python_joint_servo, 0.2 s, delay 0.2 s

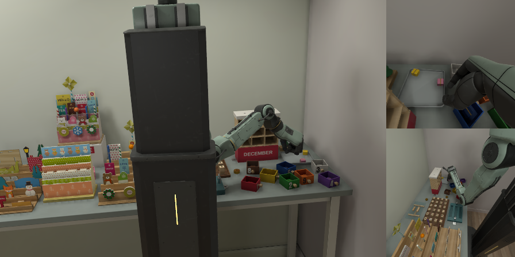R joints 53 12 101 -18 -78 64, 412 -502 79, 38 -8 -92, -35 -93 -6, 10, tips 19 35 149, 21 75 150, 8 52 90, -13 49 80. Torso joints 665. Base. Camera -1219 -98 781, 94 3 -33, 1 -100 -5
arm.servo_j([0.923, 0.216, 1.761, -0.321, -1.369, 1.118])
arm.gripper.move(0.010)
arm.move_thumb(0.019, 0.035, 0.149)
arm.move_index(0.021, 0.075, 0.150)
arm.move_middle(0.008, 0.052, 0.090)
arm.move_ring(-0.013, 0.049, 0.080)
torso.move(0.665)
base.move(0.000, 0.000, 0.000)

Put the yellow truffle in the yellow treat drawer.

arm.servo_j([0.980, 0.291, 1.521, -0.165, -0.996, 1.209])
arm.gripper.move(0.000)
arm.move_thumb(0.020, 0.044, 0.148)
arm.move_index(0.022, 0.066, 0.149)
arm.move_middle(0.008, 0.052, 0.089)
arm.move_ring(-0.013, 0.049, 0.079)
